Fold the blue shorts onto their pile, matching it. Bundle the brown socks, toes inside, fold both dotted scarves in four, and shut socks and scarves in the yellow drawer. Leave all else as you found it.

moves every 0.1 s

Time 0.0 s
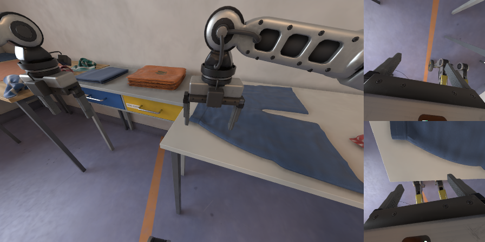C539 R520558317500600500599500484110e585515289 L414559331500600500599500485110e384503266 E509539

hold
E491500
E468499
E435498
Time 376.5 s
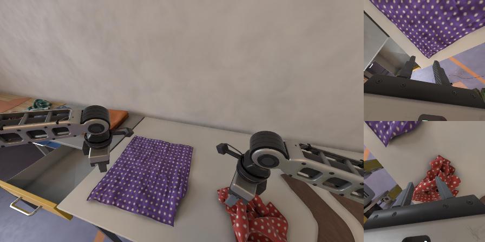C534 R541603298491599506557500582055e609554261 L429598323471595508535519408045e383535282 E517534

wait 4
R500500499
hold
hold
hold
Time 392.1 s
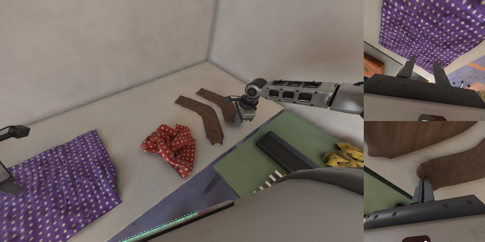C551 R571626349500600504500496600003e612543294 L388592269472595491581519444045e373529209 E483552

R499464513504500500500
R499464515504500500500
R498466516505499500500
R498467518508498500500
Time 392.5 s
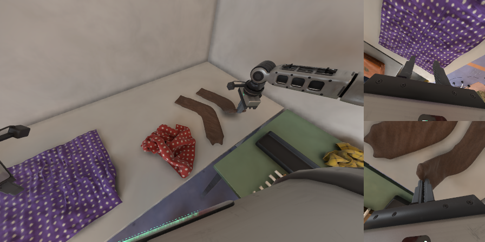C551 R571610355500599510499490599003e613539294 L388592269472595491581519444045e373529209 E483552

R499468521510498500500e503490498
R499468524511498501500e501489501
R498470526511498501500e500494501
R498470528512498501500e499496502
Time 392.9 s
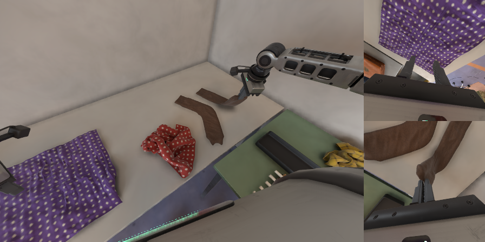C551 R570598364499597523497476597003e613535294 L388592268472595491581519444045e373529209 E483552

R497471529512498500500
R495470529512498500500
R494470529512497501500
R493469528512497501500
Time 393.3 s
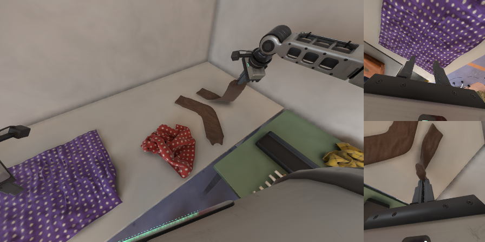C551 R569585376497592540494460591003e612534296 L388592268472595491581519444045e373529209 E483552

R491470526511498500500
R488469524511498501500
R487468522511497502500
R485465522511497502500
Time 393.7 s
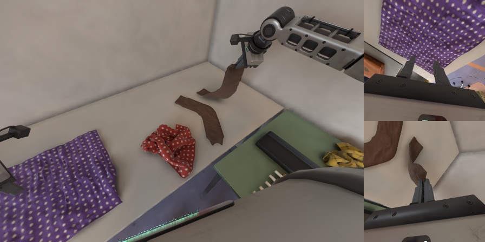C551 R564570388493583556491444582003e609533299 L388592269472595491581519444045e373529209 E483552

R484464522511497501500
R483463523511496501500
R483464523510496502500
R483464522510497502500e488491512
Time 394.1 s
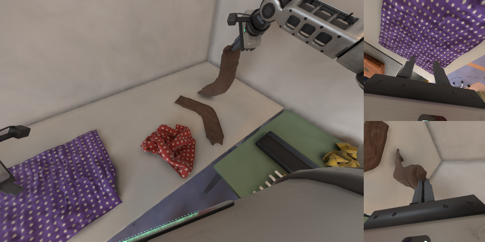C551 R556554398488573567488432572003e604531304 L388592269472595491581519444045e373529209 E483552

R483465521510497502500
R483467520511497502500
R484471518511497502500
R485476517511496502500
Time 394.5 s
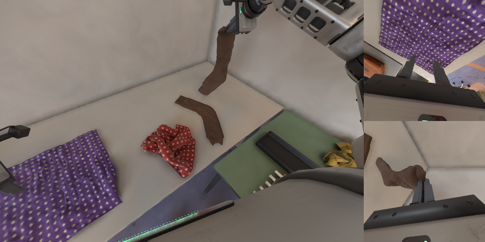C551 R549540407483562577487421560003e599528309 L388592269472595491581519444045e373529209 E483552

R485479514510496502500
R482483510507496501500
R478486505505496501500
R471488500504496501500
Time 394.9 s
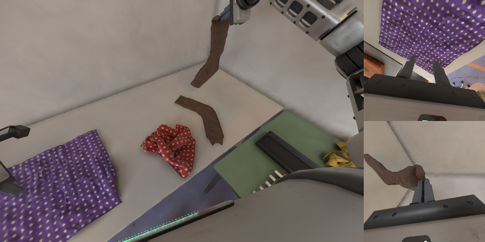C551 R543533411478553582486415551003e595528312 L388592269472595491581519444045e373529209 E483552

R466489494504496501500
R461490489503496501500
R459492486503496501500
R461495486503496501500
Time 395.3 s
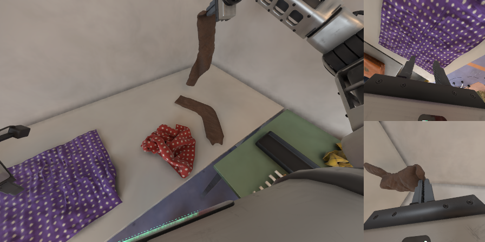C551 R525528407471548583484412545003e590527315 L388592269472595491581519444045e373529209 E483552

R466497487502496501500e491498504
R475499490502497501500
R484499493
R492500496
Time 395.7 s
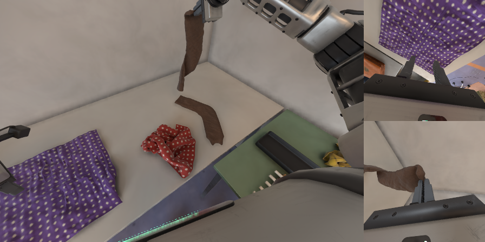C551 R514527403467545583483411542003e586527317 L388592269472595491581519444045e373529209 E483552

hold
hold
hold
hold
